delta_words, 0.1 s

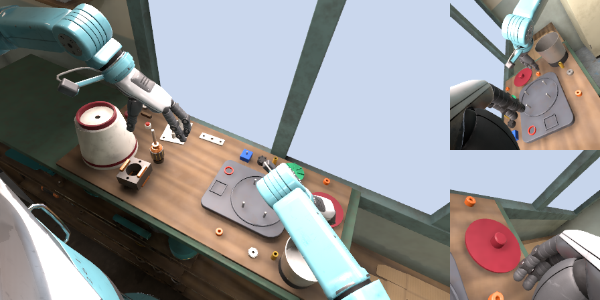R 240 595 279, 4 100 0, 100 -4 5, 27, tips 15 26 125, 24 67 125, 6 68 125. L -120 421 400, 0 100 -1, -99 0 15, 96, tips 15 12 123, 21 -106 124, 4 -106 125. Base. Camera 657, 5 76 64, 100 -7 0

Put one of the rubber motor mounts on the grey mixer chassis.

R left 2 down 26 away 8 tipaway 0 close 1t500501499i500500500m500499500 L right 0
